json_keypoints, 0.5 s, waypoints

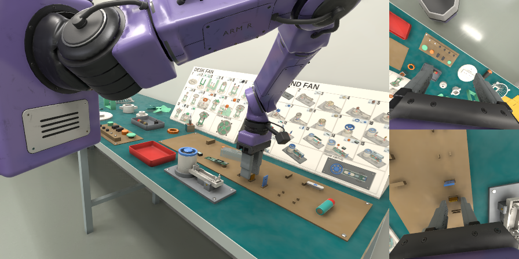R 445 -396 24, 0 0 -100, -93 38 0, 32. L 510 280 329, 0 0 -100, 0 100 0, 94. Base. Camera -196 -498 342, 87 38 -31, 42 -90 6
{"right": {"points": [445.6, -395.5, 144.0, 469.4, -405.6, 24.0, 421.1, -385.9, 24.0]}, "left": {"points": [509.6, 279.8, 449.4, 509.6, 336.7, 329.4, 509.7, 222.7, 329.4]}, "base": [0.0, 0.0, 0.000]}

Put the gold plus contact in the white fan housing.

{"right": {"points": [445.6, -395.6, 147.7, 458.4, -401.1, 27.7, 432.3, -390.5, 27.7]}, "left": {"points": [509.8, 279.9, 449.4, 509.8, 336.8, 329.3, 509.8, 222.8, 329.4]}, "base": [0.2, 0.0, 0.000]}
